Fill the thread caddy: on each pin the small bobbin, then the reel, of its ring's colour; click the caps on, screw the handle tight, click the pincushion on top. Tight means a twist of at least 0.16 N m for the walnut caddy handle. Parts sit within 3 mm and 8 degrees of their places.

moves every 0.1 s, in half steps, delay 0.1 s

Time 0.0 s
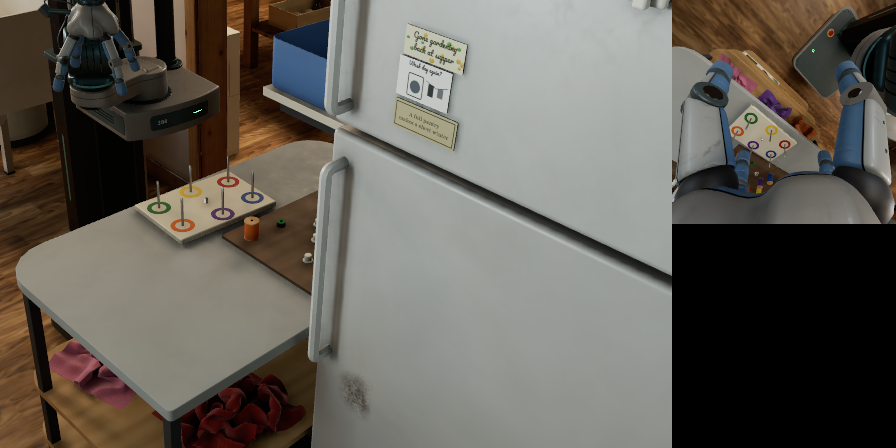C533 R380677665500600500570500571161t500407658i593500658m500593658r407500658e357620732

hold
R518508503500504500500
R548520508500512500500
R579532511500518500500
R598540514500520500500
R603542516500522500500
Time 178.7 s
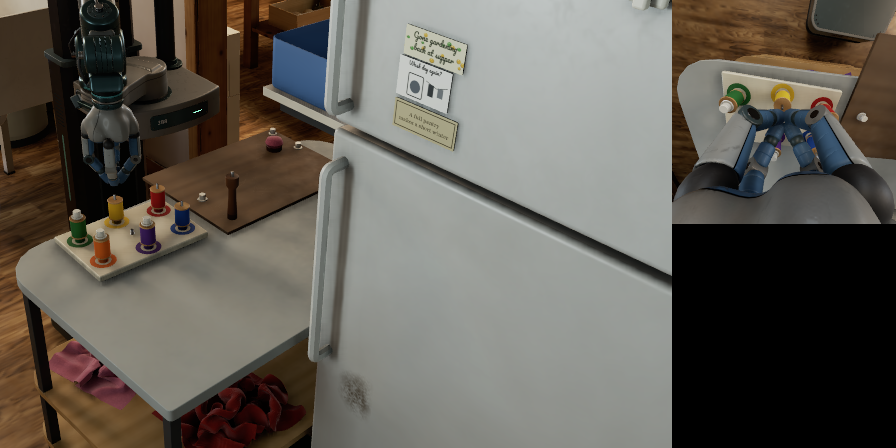C533 R397713616500600500599500515002t500490658i511500658m500511658r490500658e378625682

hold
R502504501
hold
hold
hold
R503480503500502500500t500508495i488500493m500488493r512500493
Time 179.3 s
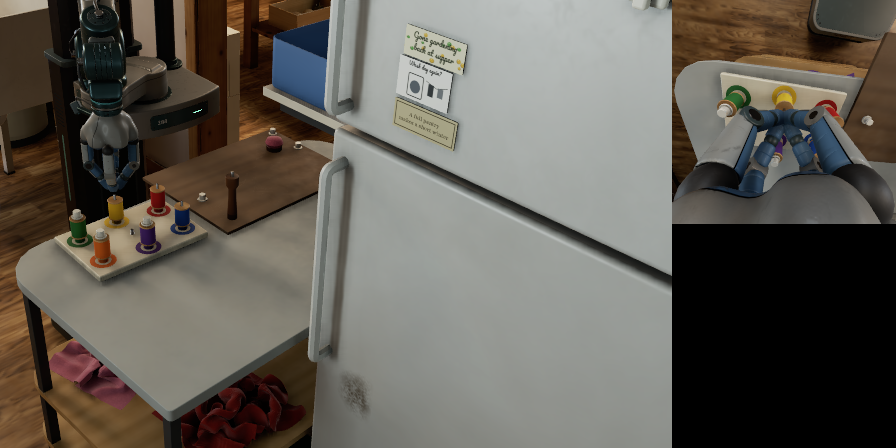C533 R397715616500600500599500515001t500490658i510500659m500510659r490500658e378625682

R512464509t500500497i498500496m500498496r502500496
R533468525500506500500t500491499i508500499m500508499r492500499
R556488543500510500500t500488499i512500499m500512499r488500499
R577506557500512500500t500490500
R587518565500514500500e522492526
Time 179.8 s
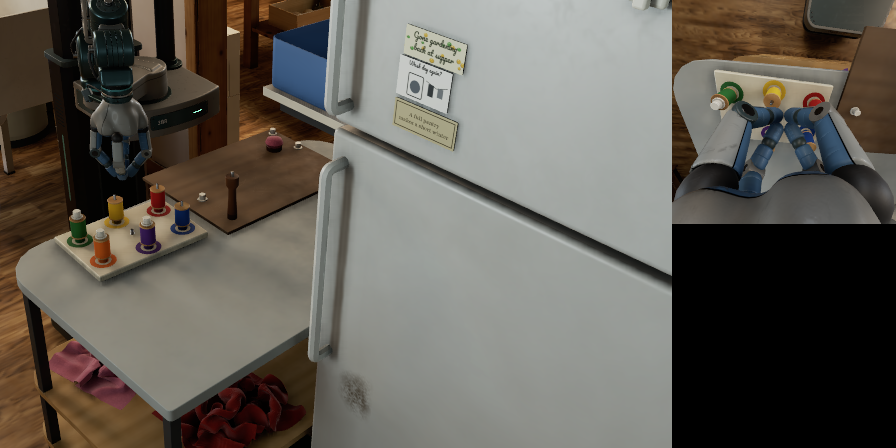C533 R406710623500600499600500510019t500481657i518500657m500518657r481500657e382622688

R590524568503514499500e526494523
R588526568503516499500e532496518
R590526568500516500500
R586526567500514500500
R569526554501510498500
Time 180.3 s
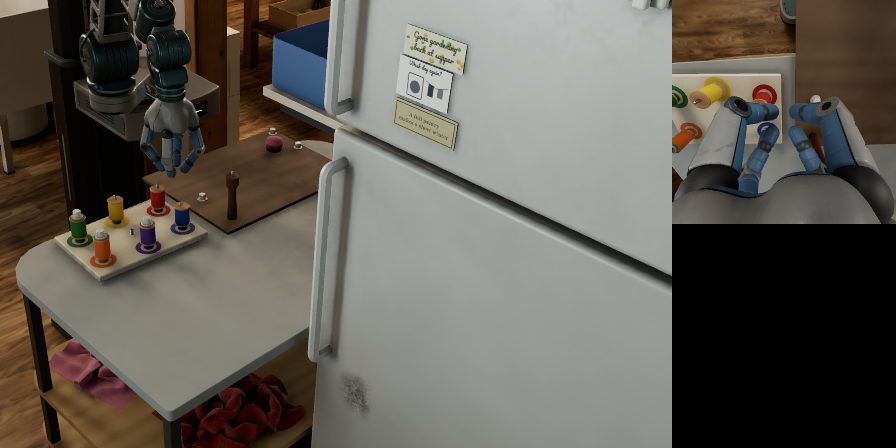C533 R429716641499600499600501496026t500477657i523500657m500523657r477500657e391621693

R552528539501508498500
R528532521
R510534508
R500522500
R498508499
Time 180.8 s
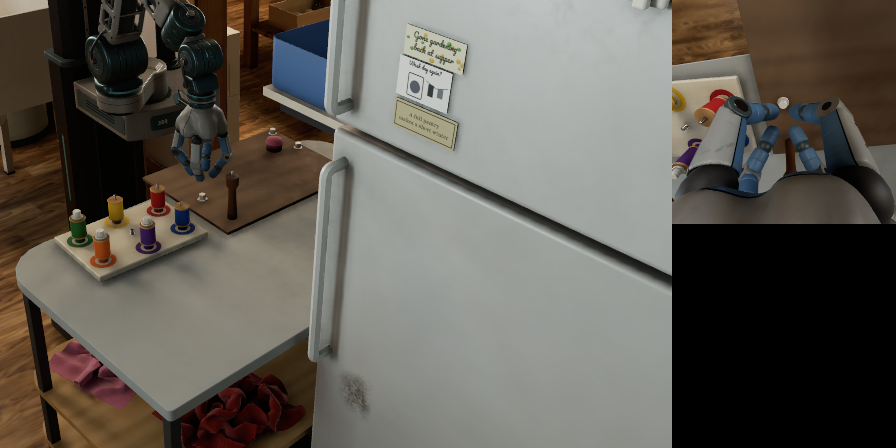C533 R438724648500600500600500491026t500477657i523500657m500523657r477500657e396622692

R500502500
hold
hold
hold
R498518499
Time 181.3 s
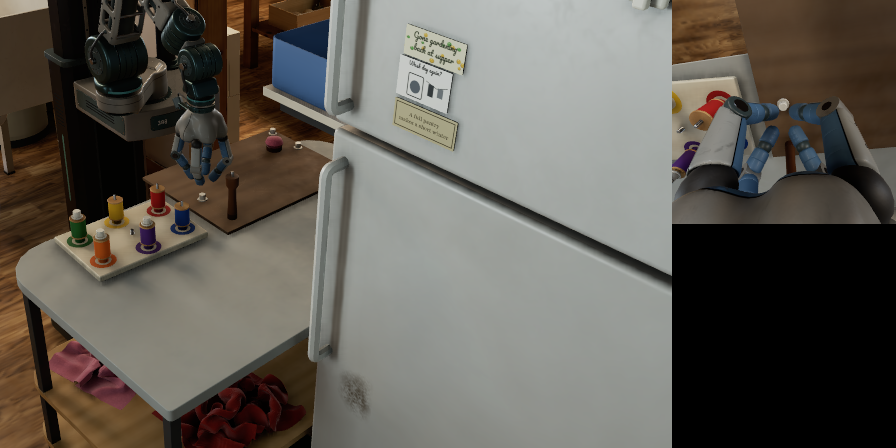C533 R438725648500600500600500491026t500477657i523500657m500523657r477500657e396622692

R498536499
R498546499
R500544500
R500536500
R500526500
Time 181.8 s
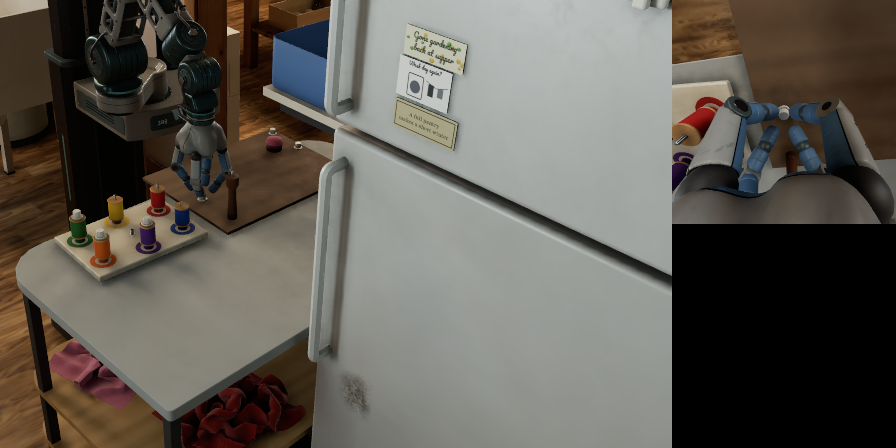C533 R438734647500600500600500491026t500477657i523500657m500523657r477500657e400624688

R500512500
hold
hold
Rt500504500i496500500m500496500r504500500
hold
Ri496500500m500496500
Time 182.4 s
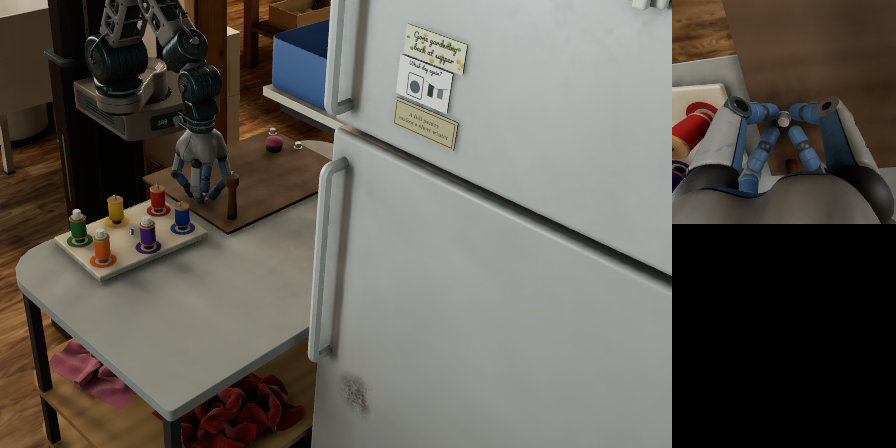C533 R438737647500600500600500491023t500479657i521500657m500521657r479500657e400625687

Rt500504500i496500500m500495500r504500500
Ri496500500r504500500
Rt500504500i496500500m500495500r504500500
Rt500504500i496500500m500495500r504500500
Rt500499500i499500500m500499500r500500501
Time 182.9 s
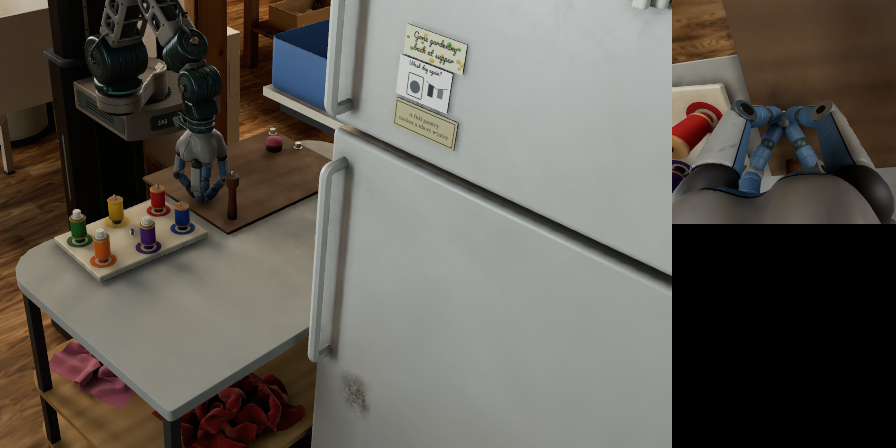C533 R438737647500600500600500491012t500484657i516500658m500515658r484500658e400625688

Rt500502499i495500498m500495497r504500498
Rt500505497i491500495m500490494r509500495
Rt500507496i490500494m500489494r511500494
Rt500506497m500491495r509500495
Ri491500495
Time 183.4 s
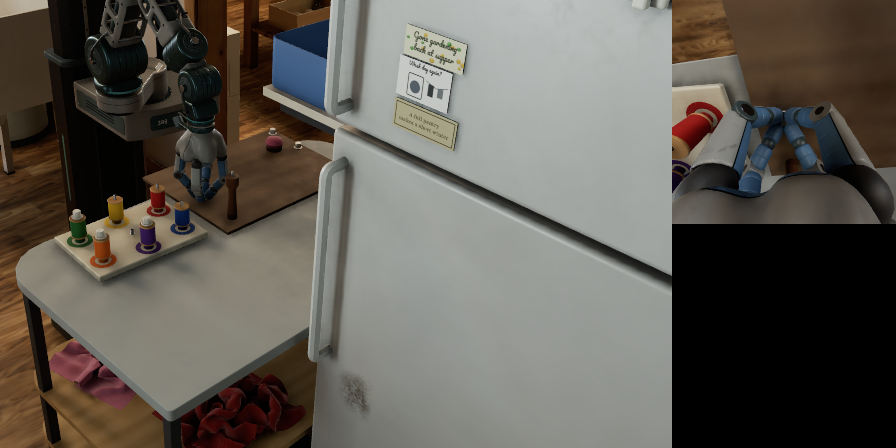C533 R438737647500600500600500491010t500485656i514500657m500514657r485500657e400625687

hold
R500496500
R497474497
R492448493
R477432483
